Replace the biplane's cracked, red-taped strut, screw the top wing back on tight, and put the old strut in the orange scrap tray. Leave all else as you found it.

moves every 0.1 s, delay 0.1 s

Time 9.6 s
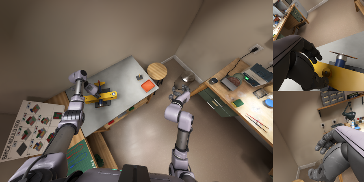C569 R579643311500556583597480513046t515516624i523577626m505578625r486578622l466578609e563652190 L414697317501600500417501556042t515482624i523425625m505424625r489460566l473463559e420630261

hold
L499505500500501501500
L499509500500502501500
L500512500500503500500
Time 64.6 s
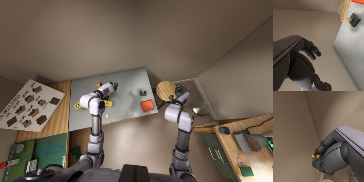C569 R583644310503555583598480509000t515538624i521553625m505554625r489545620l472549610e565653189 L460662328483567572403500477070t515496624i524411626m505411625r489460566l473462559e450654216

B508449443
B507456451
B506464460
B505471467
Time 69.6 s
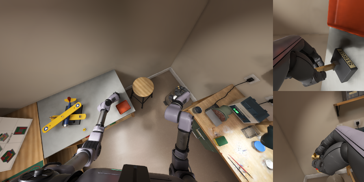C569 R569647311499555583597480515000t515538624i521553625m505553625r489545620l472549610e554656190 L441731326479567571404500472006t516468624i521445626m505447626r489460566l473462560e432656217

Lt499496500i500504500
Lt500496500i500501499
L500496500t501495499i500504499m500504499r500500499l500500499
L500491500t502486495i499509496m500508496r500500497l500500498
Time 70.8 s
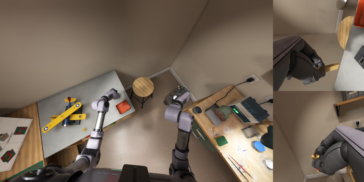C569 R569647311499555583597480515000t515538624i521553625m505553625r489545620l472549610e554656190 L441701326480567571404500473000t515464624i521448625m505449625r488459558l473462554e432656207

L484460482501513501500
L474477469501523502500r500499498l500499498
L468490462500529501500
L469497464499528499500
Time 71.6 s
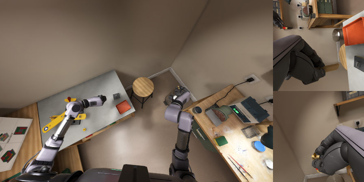C569 R569647311499555583597480515000t515538624i521553625m505553625r489545620l472549610e554656190 L426688305518567572403500525000t515464624i521448626m505449625r488457555l472460551e382634201

hold
hold
hold
hold
B499504504
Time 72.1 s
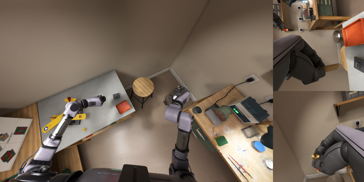C569 R569647311499555583597480515000t515538624i521553625m505553625r489545620l472549610e554656190 L426688305519567572403500525000t515464624i521448626m505449625r488457555l472460551e382634201

B498513517
B495526535
B492537550
B491545559
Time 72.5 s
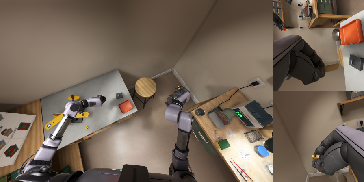C569 R565644313497555583596480517000t515538624i521553625m505553625r489545620l472549610e552652192 L422685303517567572403500522000t515464624i521448626m505449625r488457555l472460551e379631195

L499500499 B490548564
B490547563
B491541554
B493532543
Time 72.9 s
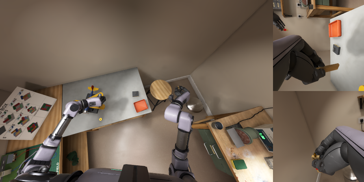C569 R563645313496555583596480519000t515538624i521553625m505553625r489545620l472549610e551653192 L420686301516567573402500521000t515464624i521448626m505449625r488457555l472460551e378631193

B496519526
hold
hold
hold
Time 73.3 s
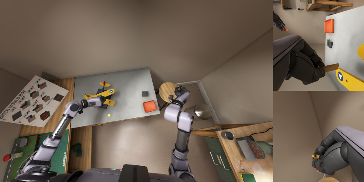C569 R573641311500555583597480514000t515538624i521553625m505553625r489545620l472549610e558650190 L430683306519567572403500526000t515464624i521448626m505449625r488457555l472460551e385628203

hold
hold
L500510500500501501500
L501520500500502501500
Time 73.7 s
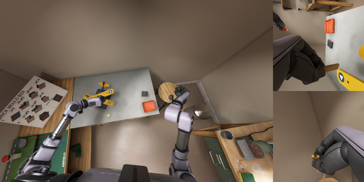C569 R569643314500555583597480514000t515538624i521553625m505553625r489545620l472549610e554652193 L426685309519567572404500526000t515464624i521448626m505449625r488457555l472460551e382631206

L502530500499502501500
L501535500499503502500
L501536500499503502500t502476490i499515493m500510495
Rt503519492i499483492 L501535500499503502500
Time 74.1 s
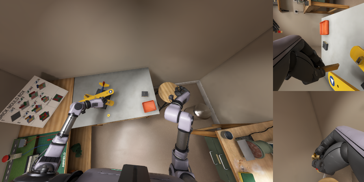C569 R569643314500555583597480514000t515538624i521553625m505553625r489545620l472549610e554652193 L427699309521568570405498530000t515464624i521448626m505449625r488457555l472460551e392639208

L501530500499503501500
L501521500499502501500
L500511500
hold
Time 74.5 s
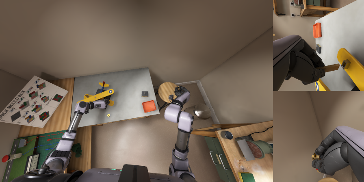C569 R569643314500555583597480514000t515537624i521552625m505553625r489545620l472549610e554652193 L427710309523569569406497534000t514464624i521448626m505449625r488457555l472460551e398642212

hold
hold
L500502499500500499500
L499505499501499497500
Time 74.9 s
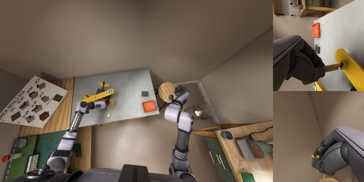C569 R569643314500555583597480514000t515537624i521552625m505553625r489545620l472549610e554652193 L427710309522569569406497534000t514464624i521448626m505449625r488457555l472460551e398642212

L499505500
L500505500
L501505501
L500505500
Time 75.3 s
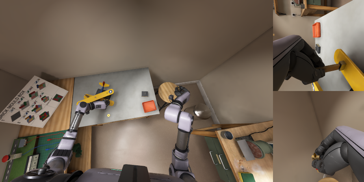C569 R569643314500555583597480514000t515537624i521552625m505553625r489545620l472549610e554652193 L427713308524568570406499533000t514464624i521448626m505449625r488457555l472460551e399643213

L499506500
L500506500
L500506500
L500506500
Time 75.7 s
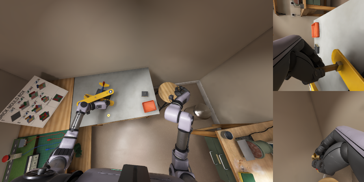C569 R569643314500555583597480514000t515537624i521552625m505553625r489545620l472549610e554652193 L427715309524568570406499533000t515464624i521448626m505449625r488457555l472460551e400643214

L500504500t504476490m500511494
hold
hold
hold
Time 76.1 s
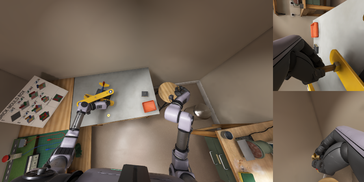C569 R569643314500555583597480514000t515537624i521552625m505553625r489545620l472549610e554652193 L427716309524568570406499533000t515464624i521448626m505449625r488457555l472460551e400644214

Lt503482493i499511495m500508496
Lt501494498i500504499m500503499
Lt500501500i500499500m500499500
hold
Li500499500m500499500
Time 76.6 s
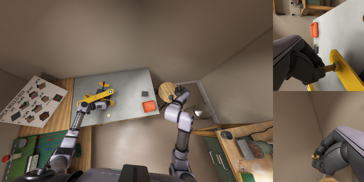C569 R569643314500555583597480514000t515537624i521552625m505553625r489545620l472549610e554652193 L427716308524568570406499533003t515466624i521447626m505448625r488457555l472460551e400644214

L500499500t500500499i500499500m500499500
L499491496t500502500i500497500m500497500
L497482492t500507500i501491499m500491499r500501503l500501502
L496476489t500509501i501488500m500488500r500502506l500501504
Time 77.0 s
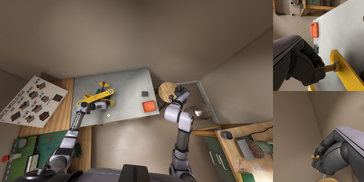C569 R569643314500555583597480514000t515537624i521552625m505553625r489545620l472549610e554652193 L427714307523568570405499533007t515467624i521445626m505445625r488457555l472460551e398642211

L497473490500500501500t500510500i501488500m500487500r500502508l500501504
L497467493498498502500t500510500i501489500m500489500r500502506l500501505
L497463498495494503500t500511500i501489500m500489500r500501504l500501504
L496471503489486506500t500511500i501489500m500489500r500500502l500501503
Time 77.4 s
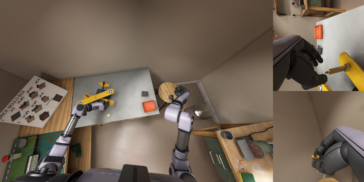C569 R569643314500555583597480514000t515537624i521552625m505553625r489545620l472549610e554652193 L425701304520570568405497530035t515479624i523429625m505429625r489460564l473462557e388636204

L495484506484478509500t500511500i501489500m500489500l500500502
L494491508482473511500t500511500i501490500m500489500r500500501
L492493510482471511500t500511500i501490500m500489500
L492495510483469512500t500512500i501489500m500489500
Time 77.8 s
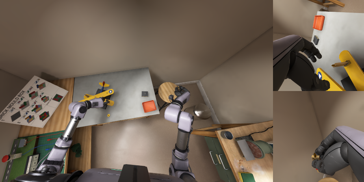C569 R569643314500555583597480514000t515537624i521552625m505553625r489545620l472549610e554652193 L421694306490585552401488500063t515493624i524415626m505415625r489460566l473462559e398642205

L492496510484467512500t500510500i501490500m500490500
L493497510487467512500m500494500
L492499510490467513500t501501500
L492500509492467513500t501498500
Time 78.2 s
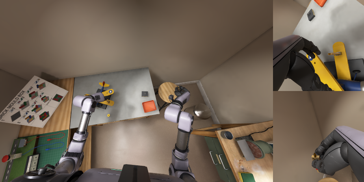C569 R569643314500555583597480514000t515537624i521552625m505553625r489545620l472549610e554652193 L416693309457588520415468459085t514505624i525404626m505404625r489460566l473462559e419650214

L491501509495466513500
L491501510499467513500t500499500
L491502509502466514500
L491503509505468515500
